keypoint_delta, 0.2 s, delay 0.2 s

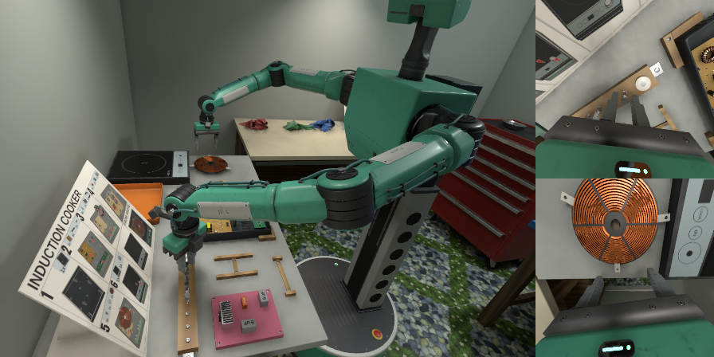R -231 593 1264, 0 100 0, -91 0 -40, 80. L -149 615 544, 0 100 0, 51 0 86, 24. Base. Camera 661, 6 50 86, 99 -12 0

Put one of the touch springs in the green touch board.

R500500500 L499499499489501480513501521
